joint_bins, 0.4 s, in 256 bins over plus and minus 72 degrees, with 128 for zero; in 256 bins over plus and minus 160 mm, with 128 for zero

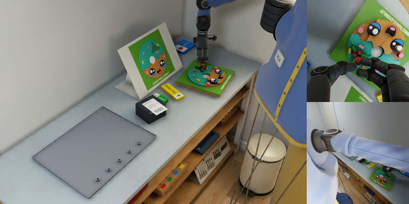R joints 92 125 -116 113 -69 -12 -5, 156 -809 97, -3 -2 -100, 13 99 -2, 2, tips 0 -14 159, 15 14 161, -15 7 158. Torso joints 862. Camera 851 949 1276, -18 -76 -63, -98 22 1

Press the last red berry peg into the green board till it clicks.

129 127 124 125 131 130 127 0 128 128 128 128 128 128 128 128 128 128
